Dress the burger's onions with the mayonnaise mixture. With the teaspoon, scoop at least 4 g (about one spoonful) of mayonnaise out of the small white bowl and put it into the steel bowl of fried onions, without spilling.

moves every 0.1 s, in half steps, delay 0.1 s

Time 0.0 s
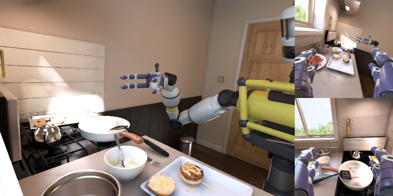C511 R491524477438507422422503563201t529383735i529616735m471616735r471384735e578614601 L601533304422507562558472576202t529617735i529383734m471383734r471617734e782551247

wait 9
Rt500501500i500499500m500499500r500501500
R499502493499504496500t500512500i500488500m500488500r500512500
R499504484497508494500
R501504477497512491500t500510499i500489499m500489499r500511499
R501504477496516490500t500506499i500490499m500490499r500510499
R499506473495518489500t500505500i500489500m500489500r500511500
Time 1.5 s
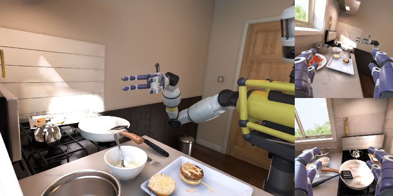C511 R490525474433509427427509568180t529396734i529603735m471603735r471397735e575612601 L601533304422507562558472576202t529617735i529383734m471383734r471617734e782551247

R499506467496520487500t500506500i500488500m500488500r500512500
R499506465495522486500t500508500i500488500m500488500r500512500
R499506465493522484500t500508500i500488500m500488500r500512500e444432493
R498506466495520486500t500508500i500488500m500488500r500512500e444430490
R498504469497516486500t500508500i500488500m500488500r500512500e444436482
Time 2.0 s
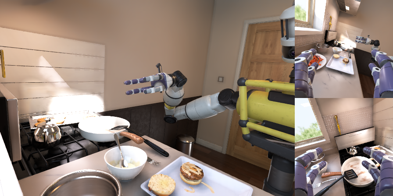C511 R489527466422514439442521579153t529407734i529586734m471586734r471414734e563601598 L601533304422507562559472576202t529617735i529383734m471383734r471617734e782552247

R498506472497514486500t500509500i500488500m500488500r500512500e445446472
R496506473496516487500t500510500i500488500m500488500r500512500e442458453
R498506472496516487500t500510500i500488500m500488500r500512500e439478431
R498506469495516486500t500510500i500488500m500488500r500512500e438486415
R497506465495520483500t500510500i500488500m500488500r500512500e430486390
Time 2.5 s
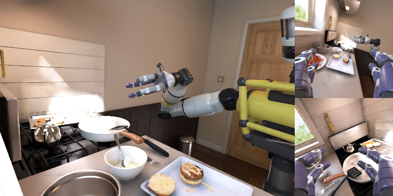C511 R488528459414522454461532587117t529423734i529566734m471566734r471434734e547590586 L601533304422507562559472576202t529617735i529383734m471383734r471617734e782552247

R495508457495524480500t500510500i500488500m500488500r500512500
R494508450495528480500t500512500i500488500m500488500r500512499
R495508449493530479500t500512500i500488493m500488493r500512492e434466350
R497506453495526480500t500512500i500488486m500488486r500512486e447436398
R499504465496518484500t500512500i500487477m500487477r500513478e463408467
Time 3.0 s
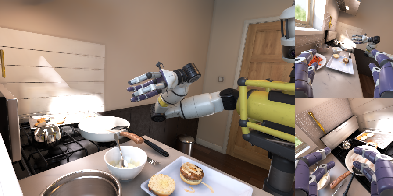C511 R487531448410534473489543590080t529441734i529546731m471546731r471454730e530585553 L601534304422507563559472576202t529617735i529383734m471383734r471617734e782551247

R499502476497514489500t500512494i500489483m500489483r500511484e474388511
R496504479497510489500t500512487i500490490m500490490r500510490e482386525
R495504477496508487500t500511482i500492498m500492498r500508498e488392522
R496506479495508486500t500511482e493396515
R496506479496510484500t500510489r500503500e494394511
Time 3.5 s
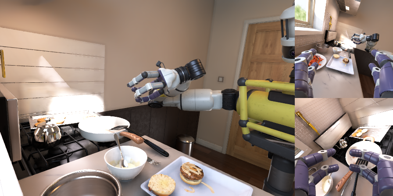C511 R486533442410541486507546589043t529461719i529530711m471530711r471470711e523558549 L601533304422507562559472576202t529617735i529383734m471383734r471617734e782551247

R496506476496510484500t500508495e497398500 Le500496500
R496506473495510483500t500496502i500498499m500498499r500501499e500406492
R496508467493512481500t500501499i500493497m500493497r500507497e502406482
R494510462492516480500t500502498i500498499m500498499r500502499e504402466
R494510456493520479500t500509496i500496498m500496498r500505498e504406455
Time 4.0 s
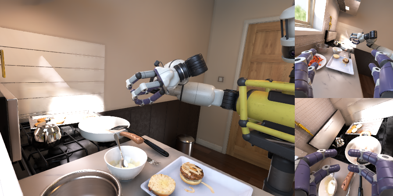C511 R485535435413550497525548584032t529467712i529524709m471524709r471475709e522531546 L601533304422507562559472576202t529617735i529383734m471383734r471617734e782551247

R494510453492522477500t500504500i500504502m500504502r500496502e506418442
R494512453491522479500e506436439
R494512453491520479500e507446444
R494512456491518481500e507458444
R495514457492518483500e505472445
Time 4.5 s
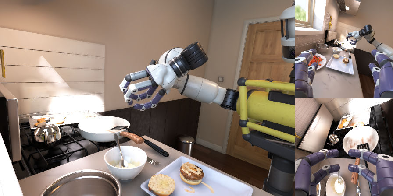C511 R483539424425565512551547572029t529472711i529527711m471527711r471473711e523511529 L601533304422507562559472576202t529617735i529383734m471383734r471617734e782551247

R494516459493516484500e505478451
R494516459493514487500e508472456
R494518459493512490500e511468459
R494522459493512490500e512470458
R492526457493512490500e514472459
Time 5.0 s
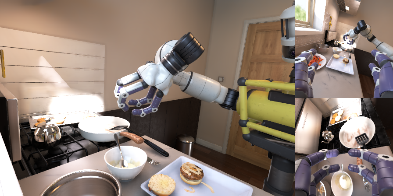C511 R482544414436574520568542560029t529472711i529527711m471527711r471472711e525502514 L601533304422507562558472576202t529617735i529383734m471383734r471617734e782551247

R492526460493512490500e514472459
R495522466493510493500e513474471
R496516473494506494500e510480479
R499512482496502496500e506490489
R500506492e501496499
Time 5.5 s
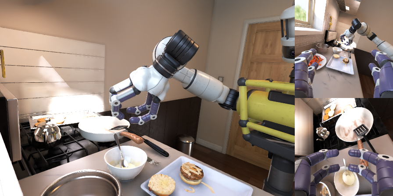C511 R481550405445580525578538550029t529472711i529527711m471527711r471472711e529495502 L601533304422507562558472576202t529617735i529383734m471383734r471617734e782551247

hold
hold
hold
R492508497504500493500e507488487
R483518494512500486500e516476465
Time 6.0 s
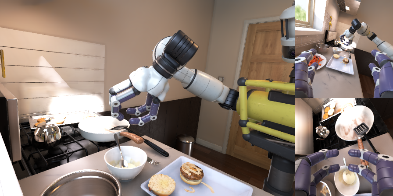C511 R481550404445580524578538550029t529472711i529527711m471527711r471472711e529495502 L601533304422507562558472576202t529617735i529383734m471383734r471617734e782551247

R475528488519500479500e521478438
R473534487523500475500e523486423
R472534488522500476500e523494420
R475534491517500481500e523498426
R482534495512500489500e519496454
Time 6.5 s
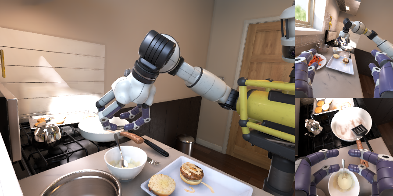C511 R475559402464584540584510554029t529472711i529527711m471527711r471472711e535491485 L601533304422507562558472576202t529617735i529383734m471383734r471617734e782551247

R487530498506498497500e513488479
R493528501e504490499
R497526503
R497524503
R497518503
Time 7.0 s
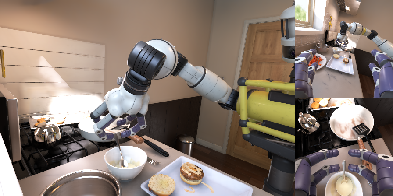C511 R472567402467584543584505555029t529472711i529527711m471527711r471472711e538491478 L601533304422507562558472576202t529617735i529383734m471383734r471617734e782551247

hold
hold
hold
hold
R499500501t500506500i500495500m500495500r500505500
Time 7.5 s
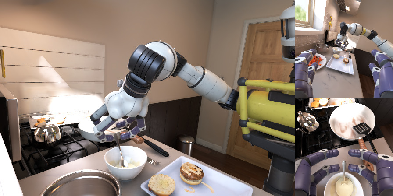C511 R472568403466584543583505555029t529472711i529527711m471527711r471472711e537491479 L601533304422507562558472576202t529617735i529383734m471383734r471617734e782551247

R498500504500502500500
Ri500495500m500495500r500505500
Rt500503500i500495500m500495500r500505500
Rt500503500i500495500m500495500r500505500
Rt500503500i500495500m500495500r500505500
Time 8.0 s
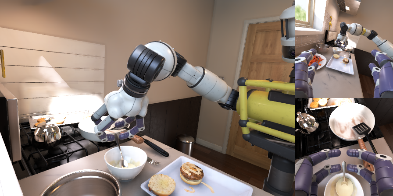C511 R472568403467584543584505554016t529479711i529521711m471521711r471479711e537491479 L601533304422507562558472576202t529617735i529383734m471383734r471617734e782551247

Rt500503500i500495500m500495500r500505500
Rt500504500i500495500m500495500r500505500
Rt500504500i500495500m500495500r500505500
Rt500504500i500495500m500500499r500500499
Rt500504500i500495500m500501500r500499500
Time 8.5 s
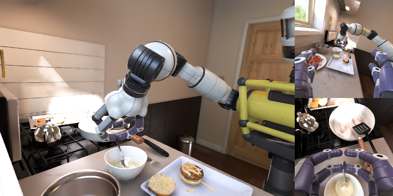C511 R472568403467584543584505554004t529484711i529514711m471514711r471485711e537491479 L601533304422507562558472576202t529617735i529383734m471383734r471617734e782551247

Rt500504500
Rt500505499
Rt500501499i500497498m500497499r500503499
Rt500501499i500496498m500496499r500504499
hold
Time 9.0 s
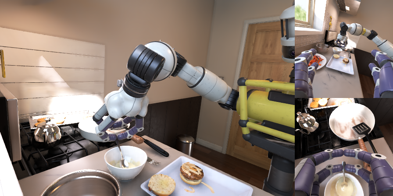C511 R472568403467584543584505554000t529488711i529510711m471514710r471486710e537491479 L601533304422507562558472576202t529617735i529383734m471383734r471617734e782551247

Rt500502499m500497499r500503499
hold
R497492497501496501500
R497480494506494503500
R497472491508492506500
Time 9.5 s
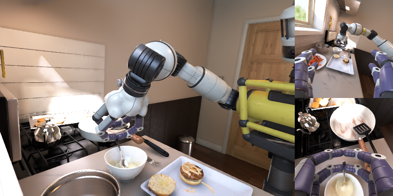C511 R472568403466584543583505555000t529488711i529510711m471514711r471486711e537491479 L601533304422507562558472576202t529617735i529383734m471383734r471617734e782551247

R496470487510490507500t500501499
R496474487513488510500
R495478486515486513500
R493478484518484516500
R495476486521484519500t500501499
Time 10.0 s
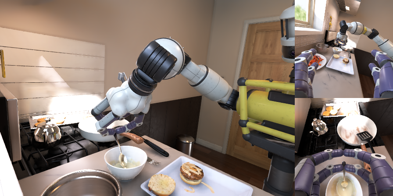C511 R470560400454575548576505565000t529487711i529510711m471514711r471486711e541488473 L601533304422507562558472576202t529617735i529383734m471383734r471617734e782551247

R495478489521484519500
R496486490517488515500i500498499
R499494496
R499498499503498503500
R500498500t500501499
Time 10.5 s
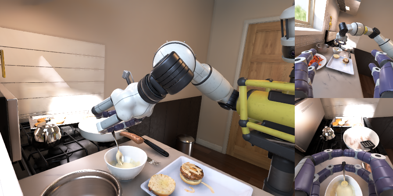C511 R468555398441562552569504572000t529487711i529510711m471514711r471486711e545485467 L601533303422507562558472576202t529617735i529383734m471383734r471617734e782551247

hold
hold
hold
hold
R500506500
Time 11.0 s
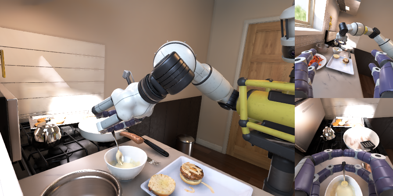C511 R468555398441562552568505573000t529487710i529509711m471514711r471486711e545485467 L601533304422507562558472576202t529617735i529383734m471383734r471617734e782551247

R499512501499500501500
R498514504
R498516504497502500500
R496522504490502493500
R494528506481502483500
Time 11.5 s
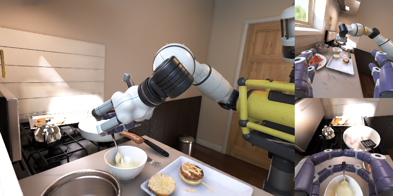C511 R468558398441563551569506572000t529487710i529509711m471514711r471486711e544486468 L601533304422507562558472576202t529617735i529383734m471383734r471617734e782551247

R496532507475500477500
R500534503472500474500
R502534496474500473500
R503532494476500475500
R504524496478502480500
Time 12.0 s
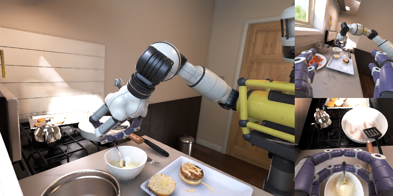C511 R468568398457583536571506570000t529487710i529509711m471513711r471486711e537490480 L601533304422507562558472576202t529617735i529383734m471383734r471617734e782551247

R507516493479500481500
R506508494479500481500
R501506499478500480500t500501499
R497508503475500477500
R493510507474500475500
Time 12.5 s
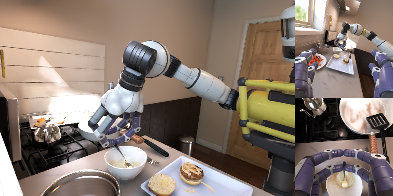C511 R470572396473594519572507569000t529487710i529509711m471513711r471486711e532495490 L601533303422507562558472576202t529617735i529383734m471383734r471617734e782551247

R491512508472500477500
R493512510472500477500
R493510510474500478500e482528556
R493504507478502480500
R496490504485500487500
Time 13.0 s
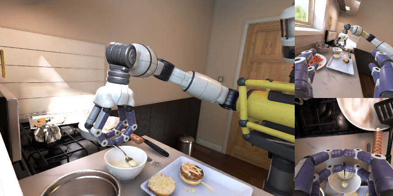C511 R469575397492600497574508567000t529487710i529509711m471513711r471486711e526502504 L601533304422507562558472576202t529617735i529383734m471383734r471617734e783551247

R499478501492500494500
R499470501
R499470501
R497476503
R500482503501500499500
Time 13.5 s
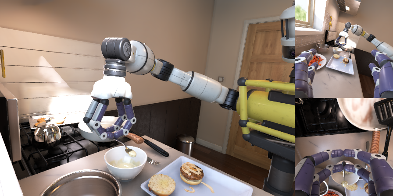C511 R469569397497600491574508567000t529487710i529509711m471513711r471486711e526503508 L601533304422507562558472576202t529617735i529383734m471383734r471617734e782551247

hold
R499498499
hold
hold
hold
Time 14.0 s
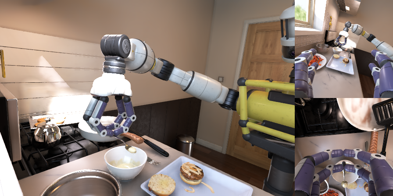C511 R469567397497600492574507567000t529487710i529509711m471513711r471486711e526502506 L601533304422507562558472576202t529617735i529383734m471383734r471617734e782551247

hold
hold
hold
hold
hold
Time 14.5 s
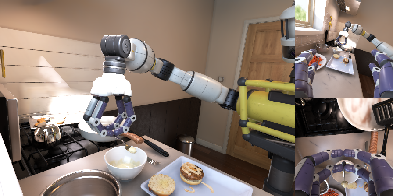C511 R469567397497600492574507567000t529487710i529509711m471513711r471486711e526502506 L601533304422507562558472576202t529617735i529383734m471383734r471617734e782551247

R496500493
R490502484497502500500
R486504474496502501500
R482504467496502501500
R480502461496502501500
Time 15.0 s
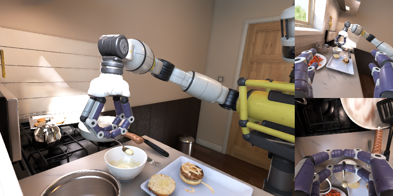C511 R467568393497599490575508566000t529487710i529509711m471514711r471486711e526502504 L601533304422507562558472576202t529617735i529383734m471383734r471617734e782551247

R477504458494502503500
R476506454493504504500
R474506456493504504500
R474504453493504504500
R473504451493504504500
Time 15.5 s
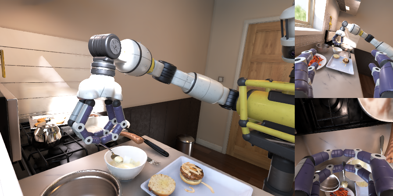C511 R460569382497599486576511563000t529487710i529509711m471514711r471486711e527505491 L601533304422507562558472576202t529617735i529383734m471383734r471617734e782551247

R474504456491504505500
R474504458493504507500
R478502463494504508500
R482500467494504508500
R485496473494504511500
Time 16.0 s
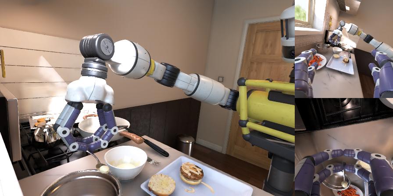C511 R454570370494598481578517560000t529487710i529509711m471514711r471486711e530508479 L601533304422507562558472576202t529617735i529383734m471383734r471617734e782551247

R485494481495504513500
R490488484498504518500
R495484486501506524500
R499478487505506531500
R503474489508504534500
